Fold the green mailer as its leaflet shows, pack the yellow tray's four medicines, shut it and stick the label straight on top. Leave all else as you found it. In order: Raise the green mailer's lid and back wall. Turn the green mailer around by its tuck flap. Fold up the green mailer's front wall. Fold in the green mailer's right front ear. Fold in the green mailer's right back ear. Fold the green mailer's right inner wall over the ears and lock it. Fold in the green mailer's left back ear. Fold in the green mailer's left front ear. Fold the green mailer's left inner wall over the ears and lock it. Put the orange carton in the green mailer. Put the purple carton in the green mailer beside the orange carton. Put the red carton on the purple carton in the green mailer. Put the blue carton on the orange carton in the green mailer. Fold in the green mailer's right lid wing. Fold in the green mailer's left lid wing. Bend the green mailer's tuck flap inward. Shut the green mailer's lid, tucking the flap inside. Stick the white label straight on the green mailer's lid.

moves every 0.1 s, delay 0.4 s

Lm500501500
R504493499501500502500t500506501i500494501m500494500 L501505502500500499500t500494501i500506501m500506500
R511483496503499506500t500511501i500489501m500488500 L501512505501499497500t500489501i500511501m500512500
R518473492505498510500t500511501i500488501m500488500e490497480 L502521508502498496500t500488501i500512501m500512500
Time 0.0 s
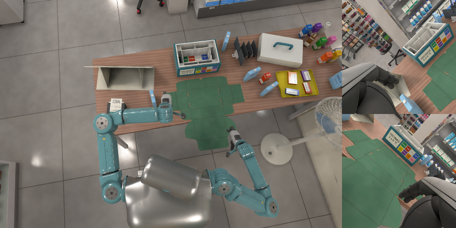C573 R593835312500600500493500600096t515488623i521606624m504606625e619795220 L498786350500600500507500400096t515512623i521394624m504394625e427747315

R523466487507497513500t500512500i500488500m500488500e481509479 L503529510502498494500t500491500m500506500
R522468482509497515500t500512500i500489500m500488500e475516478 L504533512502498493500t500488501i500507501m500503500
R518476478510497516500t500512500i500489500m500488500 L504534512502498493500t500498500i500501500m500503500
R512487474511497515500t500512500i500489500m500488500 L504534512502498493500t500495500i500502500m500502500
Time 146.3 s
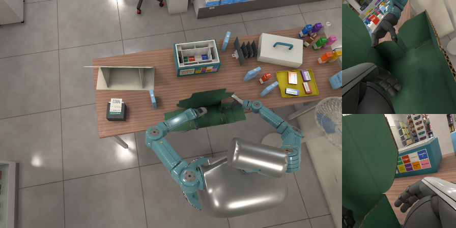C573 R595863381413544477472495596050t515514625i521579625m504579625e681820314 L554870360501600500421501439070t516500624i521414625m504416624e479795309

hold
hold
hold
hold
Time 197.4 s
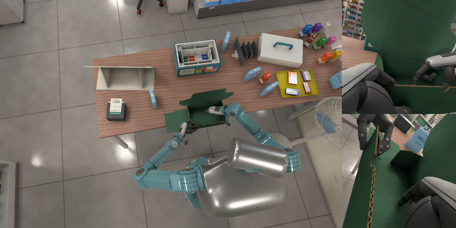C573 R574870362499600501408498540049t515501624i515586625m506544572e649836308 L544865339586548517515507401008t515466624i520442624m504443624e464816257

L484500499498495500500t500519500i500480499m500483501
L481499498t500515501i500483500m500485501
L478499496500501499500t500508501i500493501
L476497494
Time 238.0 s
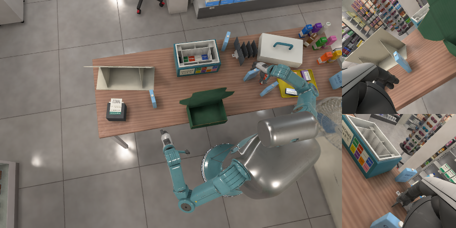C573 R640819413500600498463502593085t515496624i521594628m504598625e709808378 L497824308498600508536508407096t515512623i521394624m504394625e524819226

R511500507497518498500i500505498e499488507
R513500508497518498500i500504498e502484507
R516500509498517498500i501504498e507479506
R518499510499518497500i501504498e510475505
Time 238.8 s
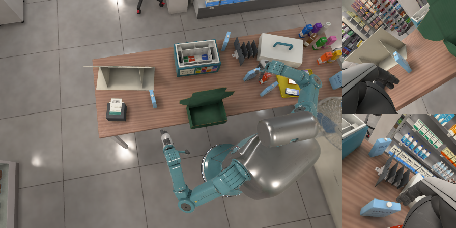C573 R647819418502599488515512598085t515496624i521594627m504598625e709796386 L497824308498600508536508407096t515512623i521394624m504394625e524819226

R527502510500518497500i500504498e510485497
R528503510500518497500i500505498e510487496
R529504510501517497500i500505498
R531505509501517497500i501505498
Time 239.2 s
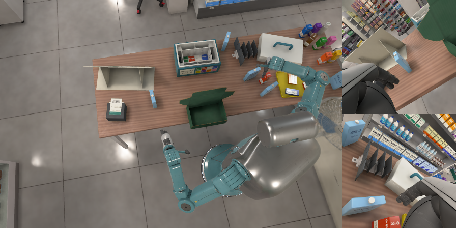C573 R656820422502599486542512590085t515496624i521594628m504598625e713786386 L497824308498600508536508407096t515512623i521394624m504394625e524819226

R532507508501518498500i501504498
R533508508502518498500i501504498
R534510507502518497500i500504498
R534511506502518497500i500504498
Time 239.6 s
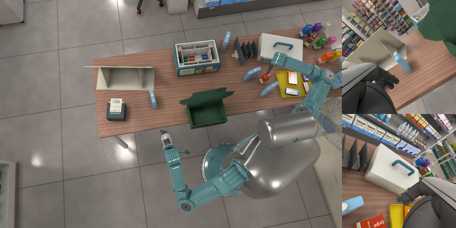C573 R668821427502599486564510576085t515496624i521594627m504598625e717781385 L497824308498600508536508407096t515512623i521394624m504394625e524819226

R534513505502518498500i500504498
R535515504503518498500i500504498
R535516503503518498500i500504498
R536518502503518499500i500504498
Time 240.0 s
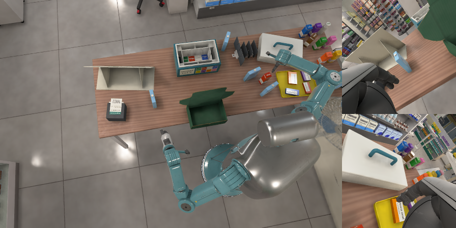C573 R682824430502599487582506556085t515496624i521594628m504598625e722777381 L497824308498600508536508407096t515512623i521394624m504394625e524819226

R536520501504518499500i500505498
R536522499504517499500i500505498
R535524497504517499500i500505498
R535526496504518500500i500504498
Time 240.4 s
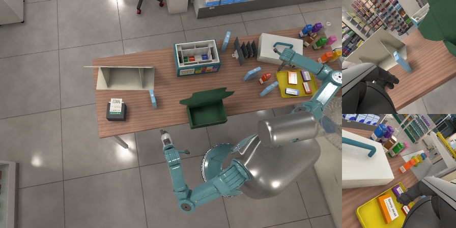C573 R697830432501600490595502532085t515496624i521594628m504598625e725773378 L497824308498600508536508407096t515512623i521394624m504394625e524819226

R531525495504516500500i501504498
R526520496503512500500i501504498
R516512497502507500500i500504498
R506505499501503499500i500504498
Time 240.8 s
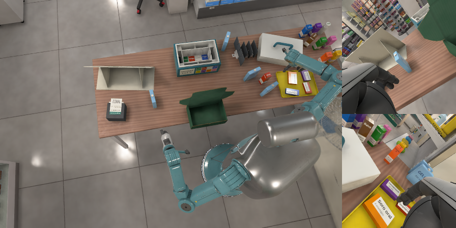C573 R713840431500600495600500507086t515496624i521594627m504598625e727769376 L497824308498600508536508407096t515512623i521394624m504394625e524819226

Ri500504498
R499500500500500500500i500504498
Ri500504498
Ri500508498
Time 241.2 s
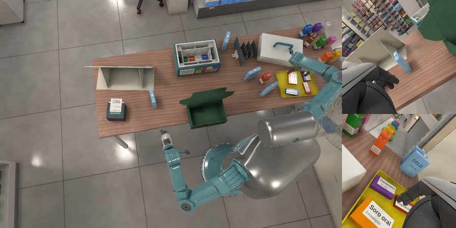C573 R723849430500600500599500488085t515496624i521594628m504598625e728768375 L497824308498600508536508407096t515512623i521394624m504394625e524819226

R502504501i500506498m500499500
R505511503
R509520504
R512526505
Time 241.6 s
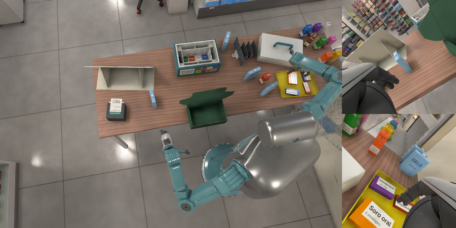C573 R724849430500600500599500487085t515496624i521594628m504598625e728768375 L497824308498600508536508407096t515512623i521394624m504394625e524819226

R510528504500499500500
R505526503t500502501i501508498
R502522501t500506501i501505499m500498500
R501519500t500501500i501505499m500501500
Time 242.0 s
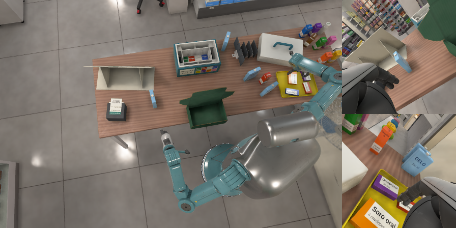C573 R726855431500600500599500487086t515496624i520596627m504598625e727771376 L497824308498600508536508407096t515512623i521394624m504394625e524819226

R500514500t500499500i500499500m500501500
R500509500m500501500
R500505500t500498500i500500499
hold
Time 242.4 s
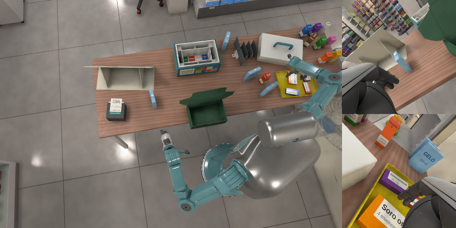C573 R729865432500600500599500488085t515499625i521600626m504597625e726778377 L497824308498600508536508407096t515512623i521394624m504394625e524819226

Ri500504498
Rt500503500i500506498m500499500
Rt500513501i499500500m500495500
Rt501522501i500493501m500492500
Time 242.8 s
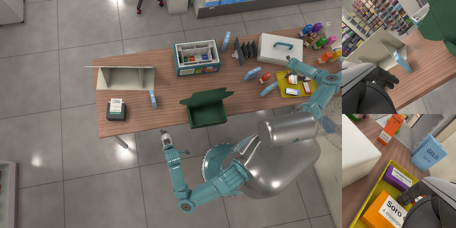C573 R729869432500600500599500488085t515496625i521596627m504598625e725781378 L497824308498600508536508407096t515512623i521394624m504394625e524819226

Rt501523500i500490501m500492500
Rt500488499i501507498m500504500
R500499500t499481498i501513496m500507500
Rt499479497i501515495
Rt500493499i500508497
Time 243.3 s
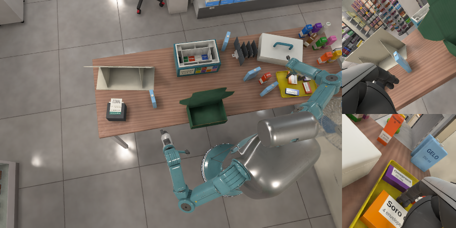C573 R729869432500600500599500488064t516511626i520590628m504592625e725781378 L497824308498600508536508407096t515512623i521394624m504394625e524819226

Rt500499500i500504498
Rt500506501i500503499m500497500
Rt500506500i500502499m500495500
Rt500505500m500495500
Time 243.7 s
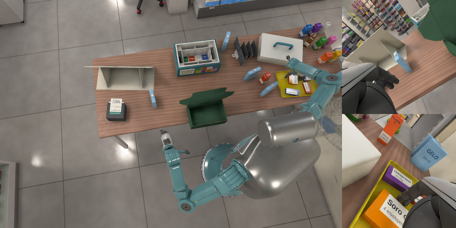C573 R729869432500600500599500488088t515494624i521598627m504597625e725781378 L497824308498600508536508407096t515512623i521394624m504394625e524819226

Rt500504500m500495500
Rt500505500m500495500
Rt500505500i500504498m500495500
Rt500505500i500509498m500495500
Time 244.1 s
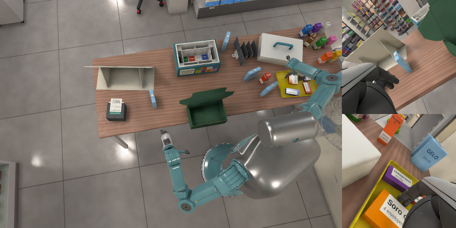C573 R729868432500600500599500488081t515499624i521596627m504594625e725781378 L497824308498600508536508407096t515512623i521394624m504394625e524819226

Rt500505500m500495500
Rt500505500m500495500
Rt500504500m500501500
Rt500504500m500502500
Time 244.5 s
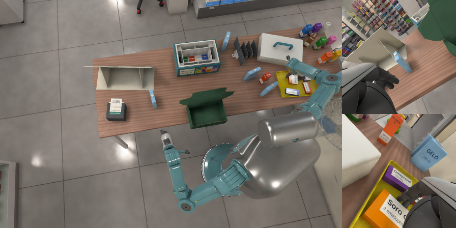C573 R729869432500600500599500488072t515504624i521595627m504588625e725781378 L497824308498600508536508407096t515512623i521394624m504394625e524819226

Rt500501500i500501500m500499500
Rt500504500i500499501m500496500
Rt501507499i500496501m500495499
Rt501509499i500494501m500495499
Rt500508500
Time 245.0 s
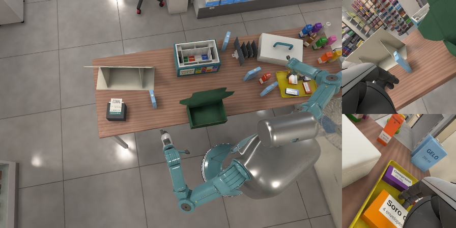C573 R729869432500600500599500488069t515509624i521602625m504586625e725781378 L497824308498600508536508407096t515512623i521394624m504394625e524819226

Rt499508500i500499500m500493499
hold
hold
R500496500
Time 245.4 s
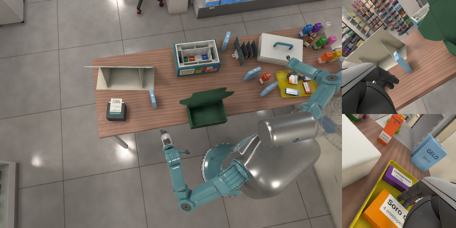C573 R729869432500600500599500488063t516512624i521596627m504585625e725781378 L497824308498600508536508407096t515512623i521394624m504394625e524819226

R500491500
R500483500
R500476500
R500470500
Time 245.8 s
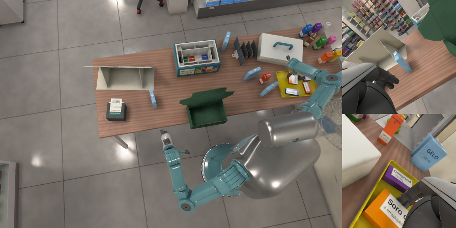C573 R729868432500600500599500488060t516513625i520591628m504585625e725781378 L497824308498600508536508407096t515512623i521394624m504394625e524819226

R500469500
R500473500
R500480500
R500489500
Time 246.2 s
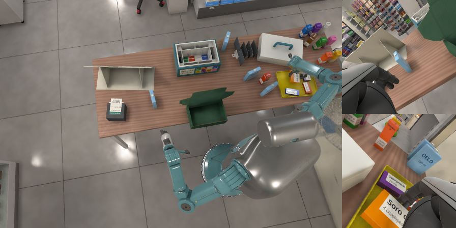C573 R729860432500600500599500488060t515513625i520591628m504585625e726776377 L497824308498600508536508407096t515512623i521394624m504394625e524819226

hold
hold
hold
hold
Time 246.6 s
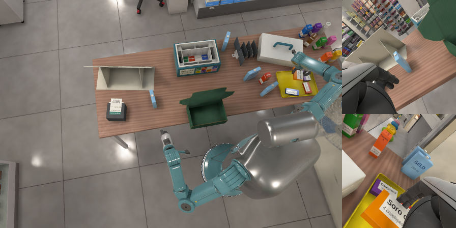C573 R729850432500600500599500488060t515513625i520591628m504585625e728769375 L497824308498600508536508407096t515512623i521394624m504394625e524819226

R489496504499495500500
R477492509499490500500
R467489513499486499500
R461488515499483499500
R458487516498481499500
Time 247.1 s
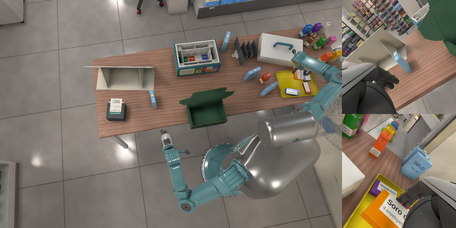C573 R729850432500600500599500488060t515513625i520591628m504585625e728768375 L497824308498600508536508407096t515512623i521394624m504394625e524819226

R458487517498481500500t498507499m501493499
R458487516498481500500
R459487515499481500500e485515511
R460486513499481500500e485511511
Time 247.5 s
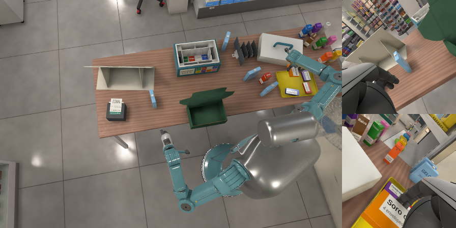C573 R716846437501600498600499508060t515513625i520591628m504585625e726773377 L497824308498600508536508407096t515512623i521394624m504394625e524819226

R462486511498482500500e485508511
R464486509498482500500e486508509
R466485507498481500500
R467485505498481501500
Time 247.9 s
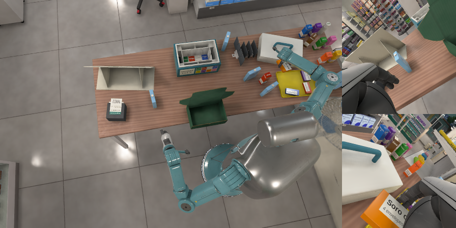C573 R698840444502600496594499535060t514513624i520591628m504585625e720781382 L497824308498600508536508407096t515512623i521394624m504394625e524819226

R467485504498481501500
R468485504499481501500
R469485502499482501500
R471484500498482501500
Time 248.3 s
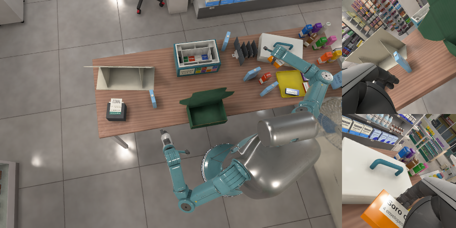C573 R683834448504600494580500559060t514513624i520591628m504585625e714785386 L497824308498600508536508407096t515512623i521394624m504394625e524818226

R472484498498481501500
R473484496498481501500t500508499i500503499
R474484495498482501500
R476484493498482501500
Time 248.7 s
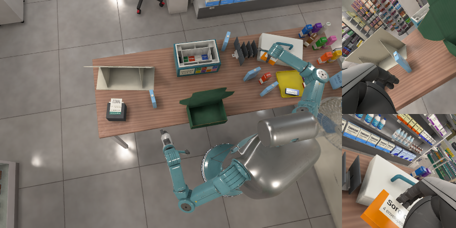C573 R669827450505600493561503579060t514513624i520591628m504585625e710786389 L497824308498600508536508407096t515512623i521394624m504394625e524819226

R477484491498481501500
R478484490498481502500
R478484489497481502500
R479484487497482501500
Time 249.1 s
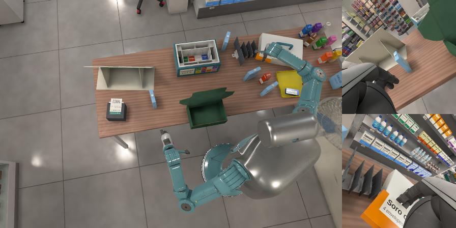C573 R657821448506599491537506593059t514513624i520590628m504585625e706785391 L497824308498600508536508407096t515512623i521394624m504394625e524819226

R480484485498482502500
R482485482498481502500
R483484481498481502500
R484485479498482502500e501493501
